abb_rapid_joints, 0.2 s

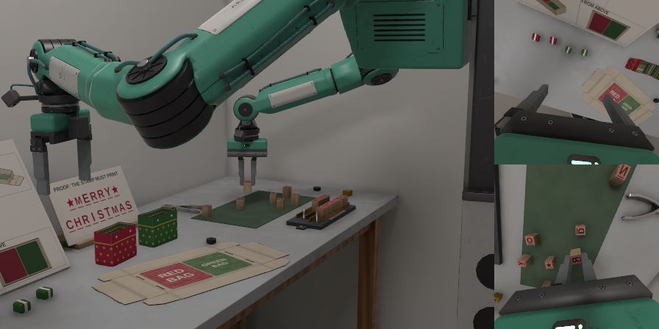R joints 28 52 -46 75 59 -72 -93, 552 -493 71, 1 0 -100, 96 29 0, 20. L joints 41 42 -46 95 56 -98 36, 593 303 234, 0 0 -100, 0 -100 0, 110. Torso joints 828. Base. Camera -117 1284 486, 35 -92 -19, -94 -35 -1
T_ROB_R: MoveAbsJ [28.2,52.1,-45.9,75.1,59.4,-71.8,-93.4], vmax, fine, tool0;
T_ROB_R: g_MoveTo 19.7;
T_ROB_L: MoveAbsJ [41.1,41.9,-45.7,94.5,56.1,-98.2,36.1], vmax, fine, tool0;
T_ROB_L: g_MoveTo 110.0;
Set_torso [828.3];
Set_base [0.0,0.0,0.0];

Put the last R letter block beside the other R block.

T_ROB_R: MoveAbsJ [25.7,53.5,-43.6,79.2,58.8,-73.2,-78.7], vmax, fine, tool0;
T_ROB_R: g_MoveTo 0.0;
